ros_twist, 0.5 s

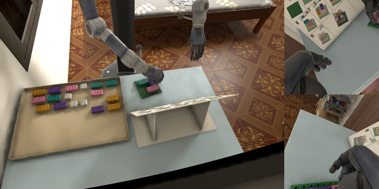R 449 205 53, -14 16 -98, 19 97 13, 23, tips 15 21 124, 15 73 126, 7 44 74, -10 40 66, -21 39 59. L 303 411 132, 0 0 -100, -100 0 0, 96, tips 15 12 123, 21 -106 124, 4 -106 125, -12 -107 122, -28 -104 102. Base. Camera 1063 81 836, -55 4 -84, 2 100 4

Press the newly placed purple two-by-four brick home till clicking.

right_twist: {linear: {x: 0.000, y: 0.003, z: -0.040}, angular: {x: 0.03, y: 0.06, z: -0.14}}
right_gripper: {position: 0.023}
right_thumb: {thumb_x: 0.000, thumb_y: 0.000, thumb_z: 0.000}
right_index: {index_x: 0.000, index_y: 0.000, index_z: 0.000}
right_middle: {middle_x: 0.000, middle_y: 0.000, middle_z: 0.000}
right_ring: {ring_x: 0.000, ring_y: 0.000, ring_z: 0.000}
right_little: {little_x: 0.000, little_y: 0.000, little_z: 0.000}
left_twist: {linear: {x: 0.000, y: 0.000, z: 0.000}, angular: {x: 0.00, y: 0.00, z: 0.00}}
left_gripper: {position: 0.096}
left_thumb: {thumb_x: 0.000, thumb_y: 0.000, thumb_z: 0.000}
left_index: {index_x: 0.000, index_y: 0.000, index_z: 0.000}
left_middle: {middle_x: 0.000, middle_y: 0.000, middle_z: 0.000}
left_ring: {ring_x: 0.000, ring_y: 0.000, ring_z: 0.000}
left_little: {little_x: 0.000, little_y: 0.000, little_z: 0.000}
cmd_vel: {linear: {x: 0.000, y: 0.000}, angular: {z: 0.000}}
